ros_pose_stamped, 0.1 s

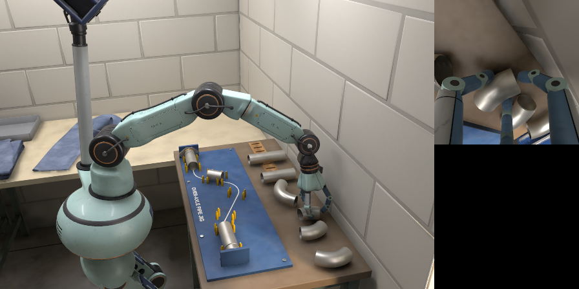R 557 -382 20, 4 -22 -98, 4 -98 22, 47, tips 0 -31 147, 25 14 146, -29 18 147. Base. Camera -200 -1234 861, 38 80 -46, 90 -44 -4
pose: {position: {x: 0.5569, y: -0.3824, z: 0.0204}, orientation: {x: 0.994, y: 0.023, z: 0.019, w: 0.109}}
gripper: {position: 0.0466}
thumb: {thumb_x: 0.0000, thumb_y: -0.0313, thumb_z: 0.1468}
index: {index_x: 0.0248, index_y: 0.0144, index_z: 0.1456}
middle: {middle_x: -0.0289, middle_y: 0.0179, middle_z: 0.1466}
base: {forward: 0.0000, left: 0.0000, turn_left: 0.000}

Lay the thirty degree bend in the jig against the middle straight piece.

pose: {position: {x: 0.5568, y: -0.3824, z: 0.0214}, orientation: {x: 0.994, y: 0.023, z: 0.019, w: 0.109}}
gripper: {position: 0.0245}
thumb: {thumb_x: 0.0000, thumb_y: -0.0219, thumb_z: 0.1431}
index: {index_x: 0.0159, index_y: 0.0096, index_z: 0.1423}
middle: {middle_x: -0.0169, middle_y: 0.0088, middle_z: 0.1426}
